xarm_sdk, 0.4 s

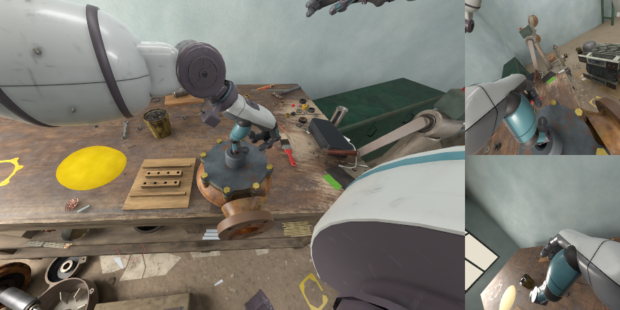R 547 -679 507, 31 87 -38, 94 -34 -2, 84, tips 21 6 153, 30 110 155, 6 110 155. L 404 -284 237, -1 -1 -100, 38 92 -2, 14, tips 25 -34 133, 26 -82 135, 9 -54 93. Base. Head -38 48. Camera 202 -49 557, 52 -42 -74, -62 -78 0
right.set_servo_cartesian([546.7, -679.0, 507.2, -177.1, -67.6, 67.4])
right.set_gripper_position(599)
right.move_thumb(21.0, 5.8, 153.2)
right.move_index(30.2, 109.9, 155.0)
right.move_middle(5.7, 110.2, 154.8)
left.set_servo_cartesian([404.1, -284.0, 237.1, -179.1, -0.2, 157.5])
left.set_gripper_position(98)
left.move_thumb(24.5, -34.2, 133.4)
left.move_index(25.7, -82.2, 135.5)
left.move_middle(8.5, -54.3, 92.9)
base.move(0.0, 0.0, 0.0)
head.move(-38.4, 48.0)

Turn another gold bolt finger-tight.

right.set_servo_cartesian([546.6, -679.2, 507.1, -177.2, -67.6, 67.4])
right.set_gripper_position(597)
right.move_thumb(20.6, 5.7, 153.2)
right.move_index(30.2, 110.1, 154.9)
right.move_middle(5.5, 110.9, 154.8)
left.set_servo_cartesian([367.9, -310.6, 220.4, -177.7, 0.3, 179.8])
left.set_gripper_position(97)
left.move_thumb(24.7, -33.7, 133.2)
left.move_index(25.7, -82.1, 135.4)
left.move_middle(8.5, -54.3, 93.0)
base.move(0.0, 0.1, 0.0)
